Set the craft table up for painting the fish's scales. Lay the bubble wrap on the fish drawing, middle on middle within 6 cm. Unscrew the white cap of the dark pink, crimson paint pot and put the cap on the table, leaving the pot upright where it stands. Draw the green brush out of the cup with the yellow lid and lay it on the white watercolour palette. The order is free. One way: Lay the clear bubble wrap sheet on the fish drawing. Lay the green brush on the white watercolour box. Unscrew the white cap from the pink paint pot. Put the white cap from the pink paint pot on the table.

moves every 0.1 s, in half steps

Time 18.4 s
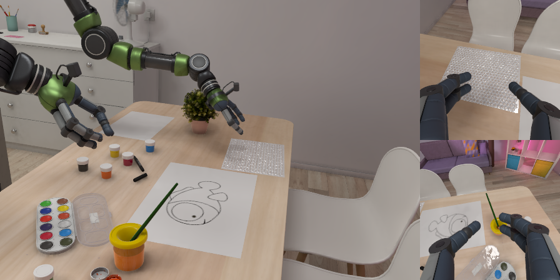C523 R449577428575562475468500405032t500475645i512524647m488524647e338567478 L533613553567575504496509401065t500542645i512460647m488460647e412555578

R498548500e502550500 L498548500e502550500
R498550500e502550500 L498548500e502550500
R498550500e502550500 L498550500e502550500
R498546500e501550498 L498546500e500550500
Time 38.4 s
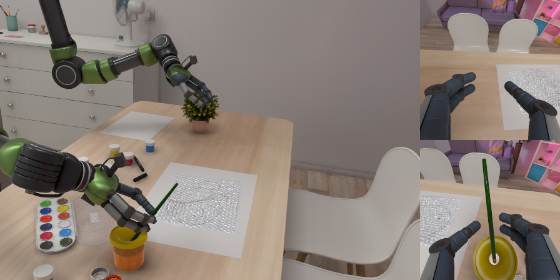C523 R475615417584555493498491400032t500475645i512524647m488524647e362579458 L502591550574562475468500405050t500534646i512467647m488467647e383582583

Rt500505500i500495500m500495500
hold
Ri500495500m500495500
Rt500505500i500495500m500495500
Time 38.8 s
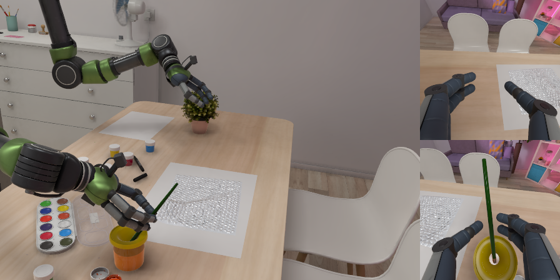C523 R475615417584555493498491400022t500479645i512519647m488519647e362579458 L502591550574562475468500405050t500534646i512467647m488467647e383582583

Rt500504500i500495500m500495500
Rt500504500i500495500m500495500
Rt500505500i500495500m500495500
Ri500495500m500495500
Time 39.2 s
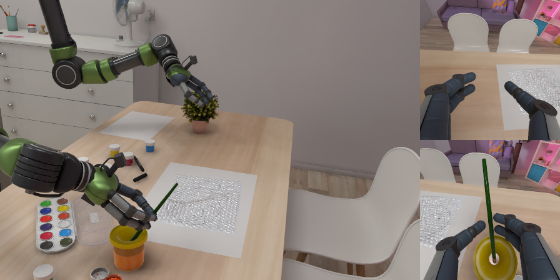C523 R475615417584555493498491400012t500485645i512514647m488514647e362579458 L502591550574562475468500405050t500534646i512467647m488467647e383582583

Rt500504500i500495500m500495500
Rt500505500i500495500m500495500
Ri500495500m500495500
Rt500499500i500494500m500499500
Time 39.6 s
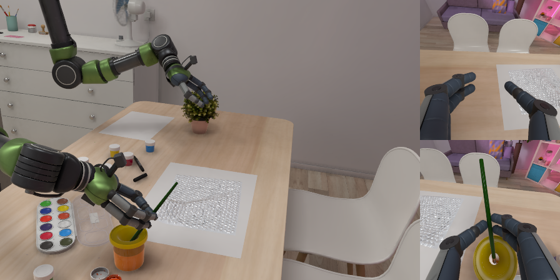C523 R475615417584555493498491400005t500488646i512510647m488510647e362579458 L502591550574562475468500405050t500534646i512467647m488467647e383582583

Rt500502499i500498499m500497499
Rt500506497i500496497m500495497
Rt500510496i500495497m500493497
Rt500510496
